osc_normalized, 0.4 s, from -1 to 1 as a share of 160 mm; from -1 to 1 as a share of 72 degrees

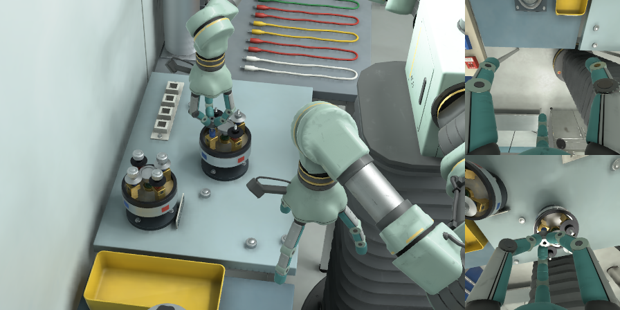R 518 -55 167, 0 0 -100, -76 -65 0, 11, tips 0 -10 146, 14 8 146, -13 8 146. L 329 412 329, 0 0 -100, 45 -89 0, 142, tips 0 82 147, 71 -41 147, -71 -41 147. Base. Camera 429 1178 1266, 2 -71 -70, -100 -5 2

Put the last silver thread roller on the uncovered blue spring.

[-0.004, 0.002, -0.074, 0.000, 0.000, 0.000, 1.00, 0.000, 0.000, 0.000, 0.000, 0.000, 0.000, 0.000, 0.000, 0.000, 0.000, 0.000, 0.000, 0.000, 0.000, 0.000, -1.00, 0.000, 0.000, 0.000, 0.000, 0.000, 0.000, 0.000, 0.000, 0.000, 0.000, 0.000, 0.000]
